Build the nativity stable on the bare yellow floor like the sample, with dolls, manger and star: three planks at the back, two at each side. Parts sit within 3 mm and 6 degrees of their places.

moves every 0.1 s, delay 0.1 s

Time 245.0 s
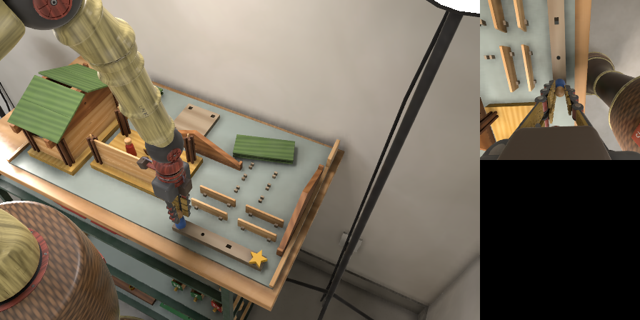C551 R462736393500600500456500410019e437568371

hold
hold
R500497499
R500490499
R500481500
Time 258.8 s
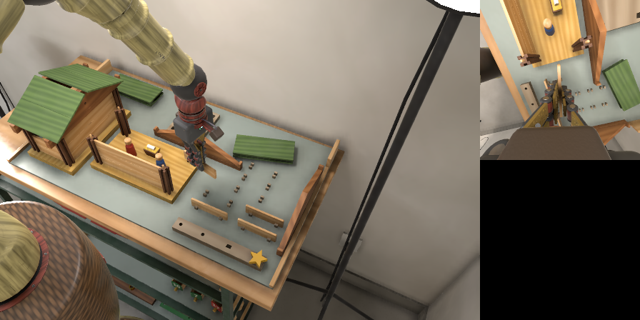C551 R472716426501600501567498575005e430563379

R442487530500530501500
R443488529501531501500
R443488529501531501500
R442488529501530502500
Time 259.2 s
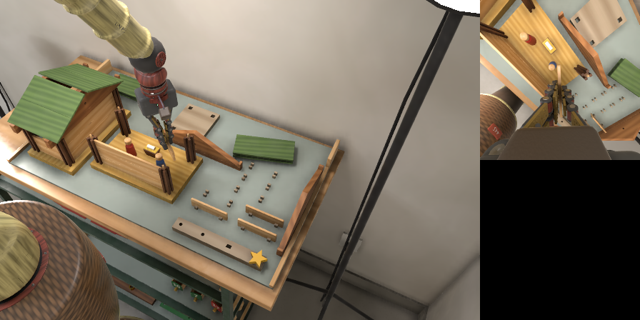C551 R448710439502600500592498540005e416558383

R442488529501530501500
R443488529501531501500
R445489528501530501500
R448491526501528502500
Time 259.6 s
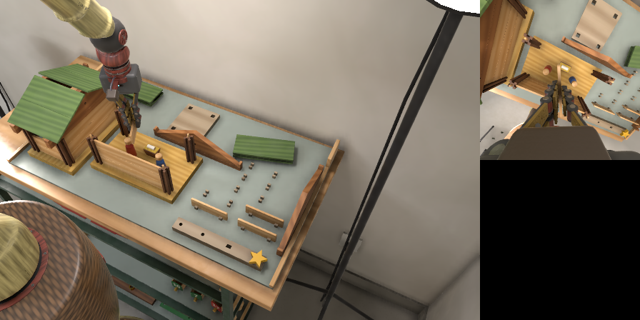C551 R425706451502600500600498498005e404556386

R455497522500524502500
R464505518500519501500
R474514513500514501500
R483518508501509501500
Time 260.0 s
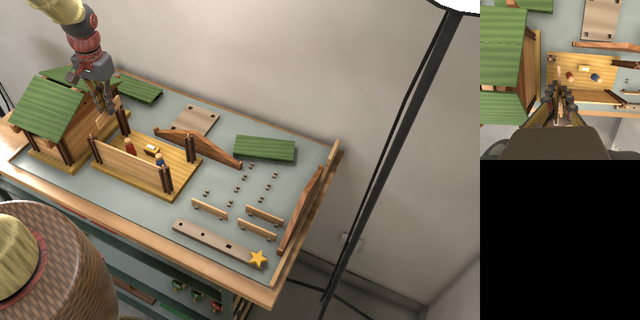C551 R406705461501600499593499464005e396558392

R491517502501505501500
R496511499
R499505499
hold
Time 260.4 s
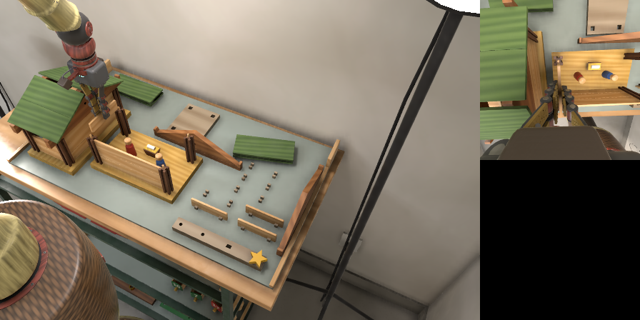C551 R401712464500600500590500456005e394562396

R500499499
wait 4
R500497498
hold
hold
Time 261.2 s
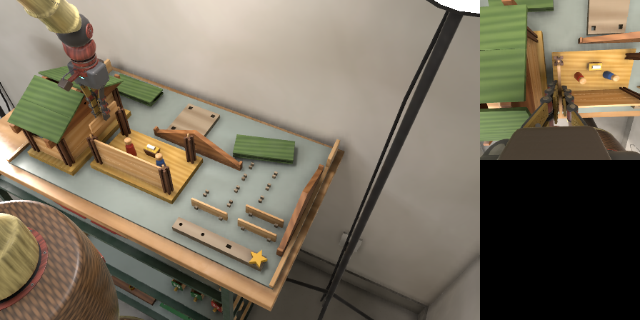C551 R401713464500600500590500456005e394563397

hold
R500501498
R500503498500501499500
R500503498
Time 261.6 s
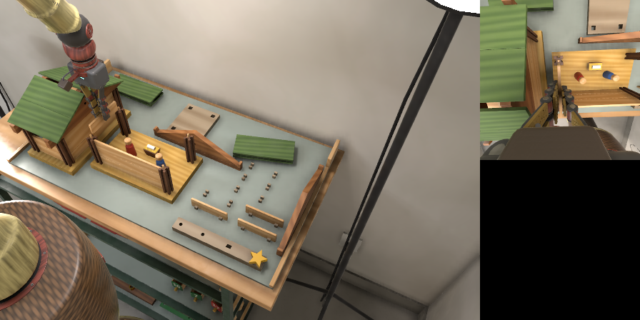C551 R401713463500600500590500456005e394563397

hold
R500499498
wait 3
R500499498501499500500
hold
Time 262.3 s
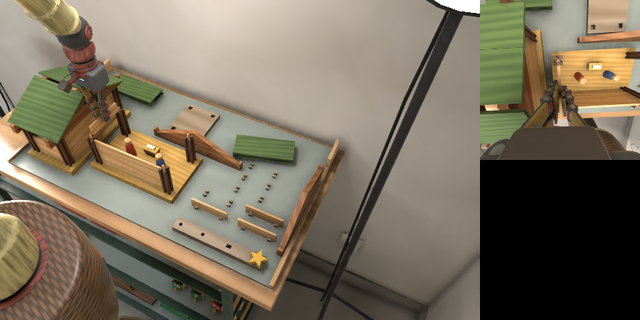C551 R401714463501600500589499455005e394563397

R500500498
R500501498
R500503498
R500503499
